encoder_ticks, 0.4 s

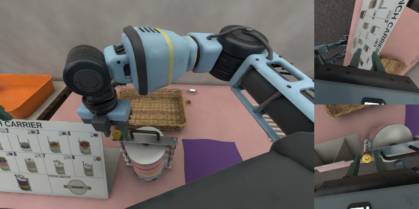R joints 120 10 -89 103 100 -90 116, 385 30 1046, -1 0 -100, -38 -92 0, 42. L joints 148 54 -111 109 -67 92 -52, 440 279 1131, 0 0 -100, 97 -25 0, 32. Torso joints 454. Base. Head -18 46. Camera 162 -25 1370, 66 -22 -72, -31 -95 0
3416,2159,1037,3221,3187,1020,3367,42,3731,2659,784,3290,1289,3099,1453,32,454,0,0,2048,1842,2570

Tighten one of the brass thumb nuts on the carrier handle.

3384,2156,1070,3222,3158,984,2853,42,3731,2659,784,3290,1289,3099,1453,32,454,0,0,2048,1842,2570
